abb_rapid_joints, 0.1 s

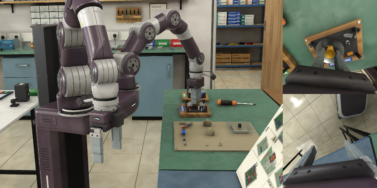R joints 41 4 25 118 0 34 -41, 285 -382 139, 0 0 -100, 0 100 0, 94. L joints 63 38 21 84 0 37 108, 263 581 46, 0 0 -100, -16 -99 0, 33. Torso joints 674. Base. Camera 770 -1222 529, -40 89 -23, 91 41 -2
T_ROB_R: MoveAbsJ [40.7,3.9,25.1,117.5,0.0,33.6,-40.7], vmax, fine, tool0;
T_ROB_R: g_MoveTo 94.0;
T_ROB_L: MoveAbsJ [62.7,37.9,21.0,84.4,-0.1,36.5,108.0], vmax, fine, tool0;
T_ROB_L: g_MoveTo 32.7;
Set_torso [673.7];
Set_base [0.0,0.0,0.0];

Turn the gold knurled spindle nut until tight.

T_ROB_L: MoveAbsJ [62.8,38.1,21.1,84.0,-0.1,36.8,77.9], vmax, fine, tool0;
T_ROB_L: g_MoveTo 26.9;
